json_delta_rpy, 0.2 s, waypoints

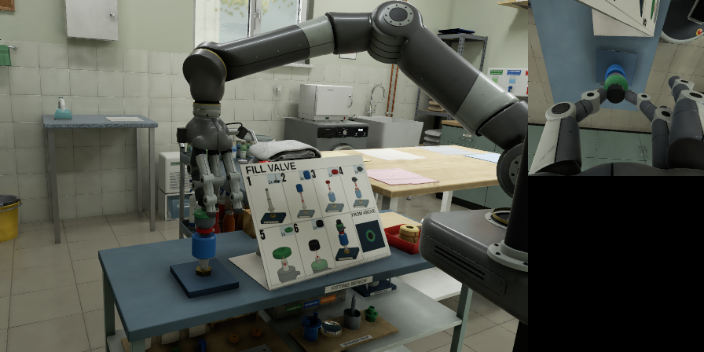R 418 536 991, 0 0 -100, -97 -25 0, 28, tips 0 -27 176, 30 96 176, 0 24 178, -30 95 176. Camera -482 702 1259, 92 -31 -23, -31 -95 5

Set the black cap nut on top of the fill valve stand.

{"arm": {"position": {"x": 0.1, "y": 0.3, "z": -4.2}, "grip": 0.09, "thumb": {"thumb_x": 0.0, "thumb_y": 9.1, "thumb_z": -3.1}, "index": {"index_x": 0.0, "index_y": -0.1, "index_z": 0.1}, "middle": {"middle_x": 0.0, "middle_y": -14.0, "middle_z": -4.3}, "ring": {"ring_x": 0.0, "ring_y": -0.4, "ring_z": 0.2}}}
